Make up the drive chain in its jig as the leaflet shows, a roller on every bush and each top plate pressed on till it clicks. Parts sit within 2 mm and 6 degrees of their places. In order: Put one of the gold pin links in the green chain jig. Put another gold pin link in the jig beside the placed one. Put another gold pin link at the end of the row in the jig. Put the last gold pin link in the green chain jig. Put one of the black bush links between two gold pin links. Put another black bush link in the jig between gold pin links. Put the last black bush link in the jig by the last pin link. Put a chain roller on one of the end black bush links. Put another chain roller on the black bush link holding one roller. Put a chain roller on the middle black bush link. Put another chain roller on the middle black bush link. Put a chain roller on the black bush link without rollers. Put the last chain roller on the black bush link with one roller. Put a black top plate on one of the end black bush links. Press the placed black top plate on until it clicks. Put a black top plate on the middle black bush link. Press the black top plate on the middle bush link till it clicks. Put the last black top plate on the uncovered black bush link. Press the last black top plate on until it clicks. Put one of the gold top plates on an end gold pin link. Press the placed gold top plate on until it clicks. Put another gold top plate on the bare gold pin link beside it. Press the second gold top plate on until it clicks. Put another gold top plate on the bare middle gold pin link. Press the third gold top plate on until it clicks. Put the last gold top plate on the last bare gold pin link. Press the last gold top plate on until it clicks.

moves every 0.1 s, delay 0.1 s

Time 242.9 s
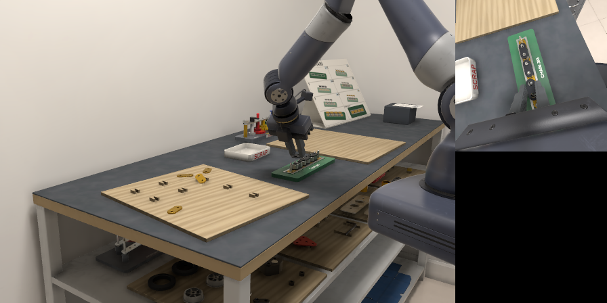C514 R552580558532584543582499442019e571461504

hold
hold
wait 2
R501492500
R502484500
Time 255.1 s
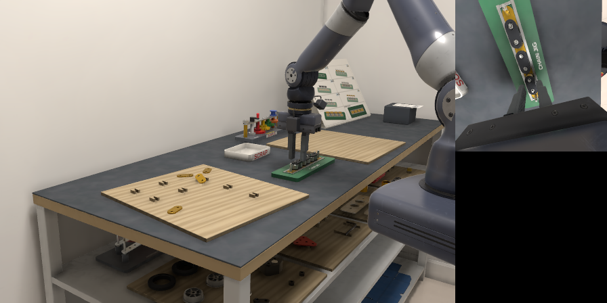C514 R551582557500600500581500442024e584460514

R500500499500500500488
hold
hold
hold
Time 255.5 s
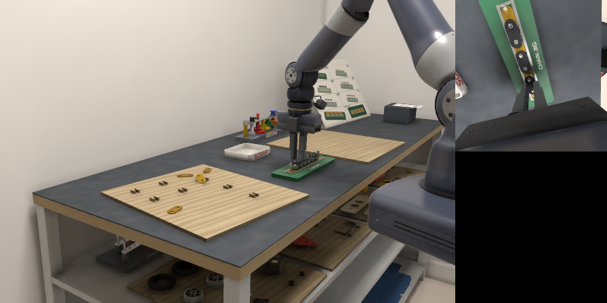C514 R551583557500600500581499442012e584460513

hold
R501502500
R501505500
R501507500
R501507499
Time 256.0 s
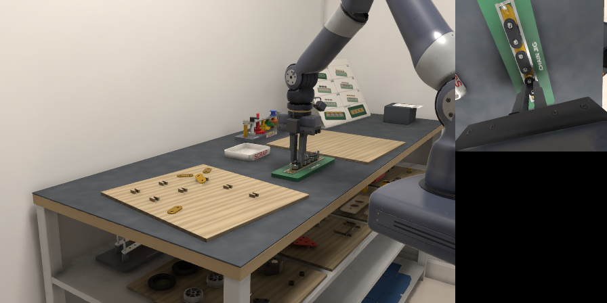C514 R551584557500600500581500442012e583460514

R501509499
R501511499
R501511499500500500500
hold
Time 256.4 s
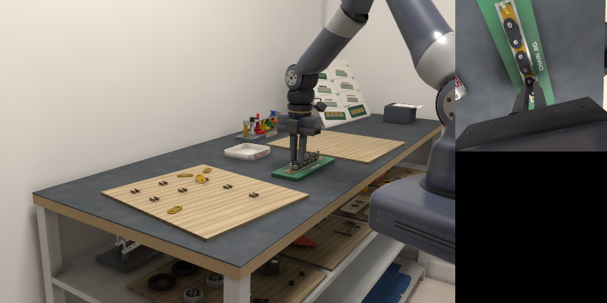C514 R551584557500600500581500442012e583461514

hold
R501504499
R501498499
R501492499
R500486499
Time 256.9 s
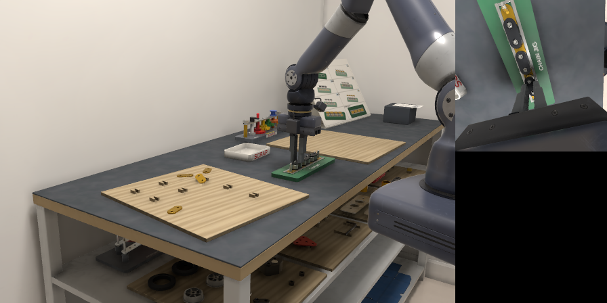C514 R551584557500600500581500442012e583460514

R495485499
R488487500500499500520
R475492500500496500500
R463496500500494500500
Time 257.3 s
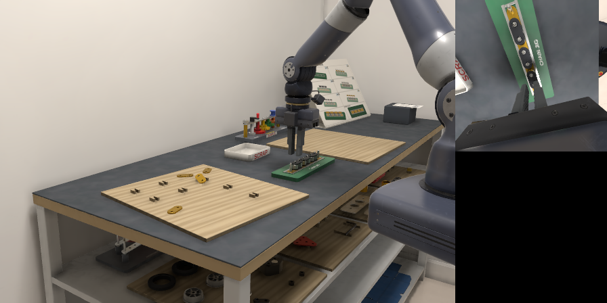C514 R548578556500600500582500442017e584458511

R454499500500491500500
R451500500500489501500
R451500499500489501500
R451499499500489500500
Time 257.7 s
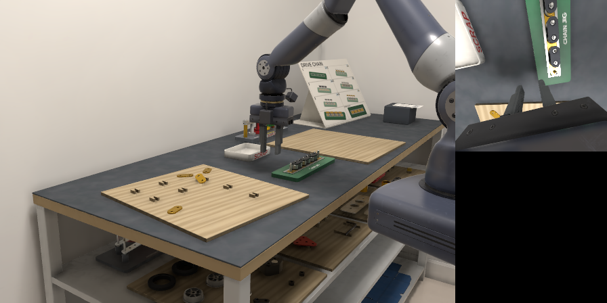C514 R527578556500600500589500455032e571466511

R451499500500489500500
R451500500500489501500
R452501500500488501500
R455503500500489501500
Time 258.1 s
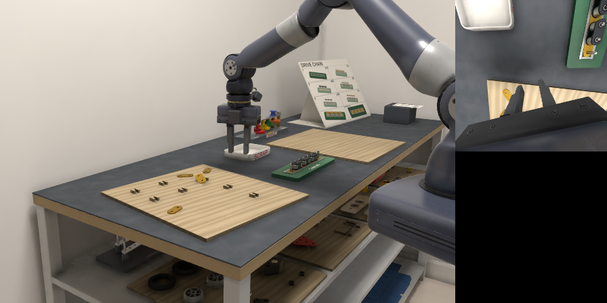C514 R507578555501600500595499469032e563473511

R463507500501492501500
R473511500501496501500
R485511500500498500500
R494508500
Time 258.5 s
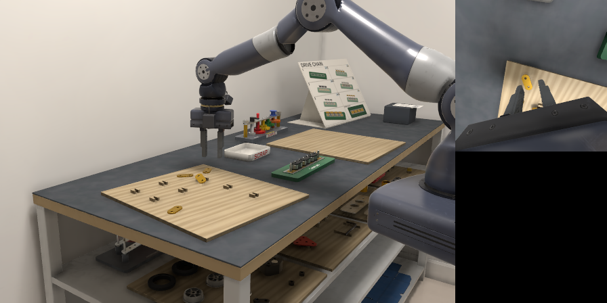C514 R491581555500600500598500480032e553486512

R500504500
R501501499500500501500
hold
hold
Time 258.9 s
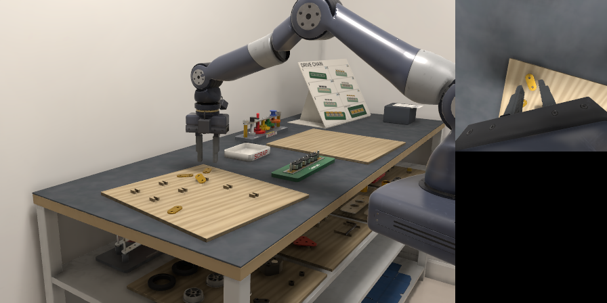C514 R489584555500600500598500481032e552488512

hold
hold
R502498501
hold
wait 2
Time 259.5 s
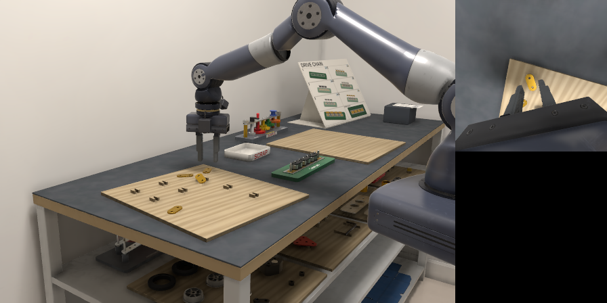C514 R489583555500600500598500481032e552488512

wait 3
R500504498
R500509497
R500513497
R501513499
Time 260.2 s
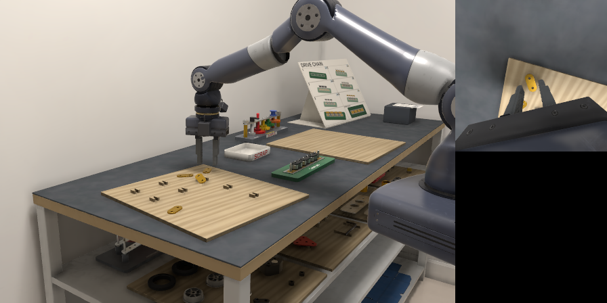C514 R489586554500600500598500481032e551489512

R501510500
R501505500
R501502499
hold
